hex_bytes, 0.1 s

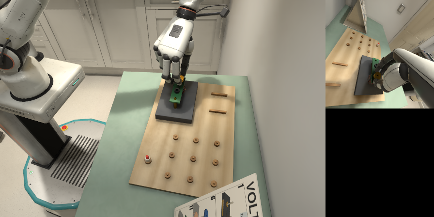R 30 558 614, 2 100 -2, -57 0 -82, 24, tips 22 43 177, 35 88 179, 8 88 178, -14 57 88, -30 56 79. Camera 670, -4 77 64, 100 5 0

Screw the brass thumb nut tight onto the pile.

8027FF7ED80180875FCF98067EE801800800800800800800800800800800800800
